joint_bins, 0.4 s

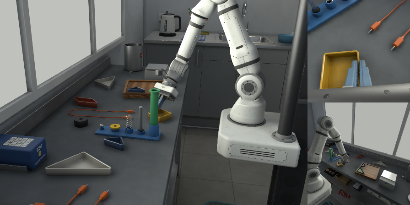R joints 9 18 142 90 37 30, 458 74 28, 36 55 -75, 84 -54 0, 3. Torso joints 444. Base. Camera 151 1356 546, 22 -91 -34, -97 -24 2

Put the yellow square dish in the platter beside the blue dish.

131 107 128 110 126 160 0 128 128 128 128
